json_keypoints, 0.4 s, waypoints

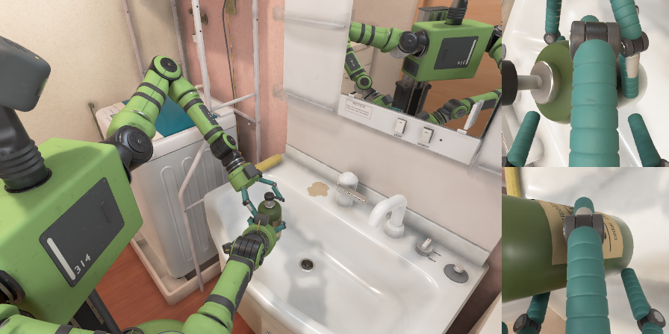R 389 310 74, 2 83 -55, 86 -29 -42, 79. L 375 335 120, 66 -43 -61, -73 -56 -39, 100. Camera 526 -277 734, -24 77 -59, 96 27 -4
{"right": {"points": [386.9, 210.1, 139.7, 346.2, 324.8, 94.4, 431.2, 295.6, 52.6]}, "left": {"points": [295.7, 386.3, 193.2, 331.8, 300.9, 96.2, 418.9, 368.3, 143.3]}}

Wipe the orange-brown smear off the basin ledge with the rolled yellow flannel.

{"right": {"points": [386.3, 209.3, 140.9, 350.5, 322.6, 94.0, 426.0, 297.0, 56.9]}, "left": {"points": [243.1, 433.1, 203.3, 281.7, 356.9, 99.9, 365.8, 426.5, 149.4]}}
